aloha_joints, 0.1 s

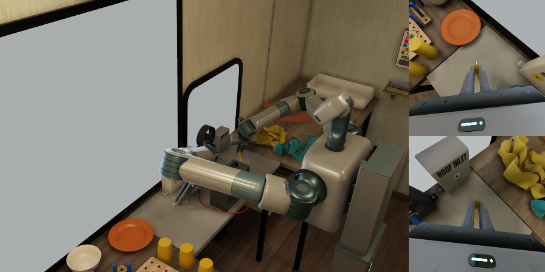R joints 85 48 -106 109 51 -87 -63, 644 -373 52, 34 -40 -85, -76 -65 0, 13. L joints 99 23 -118 109 71 -89 -35, 615 192 94, 29 43 -86, 83 -56 0, 13. Torso joints 658. Base. Camera -282 1315 1336, 48 -70 -53, -81 -58 3
[1.735, 0.402, -2.061, 1.910, 1.236, -1.554, -0.618, 0.10, 1.487, 0.845, -1.844, 1.908, 0.886, -1.511, -1.094, 0.10, 0.658, 0.000, 0.000, 0.000]

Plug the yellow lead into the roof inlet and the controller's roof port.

[1.744, 0.378, -2.060, 1.914, 1.172, -1.493, -0.764, 0.00, 1.502, 0.896, -1.859, 1.939, 0.838, -1.410, -1.249, 0.00, 0.658, 0.000, 0.000, 0.000]
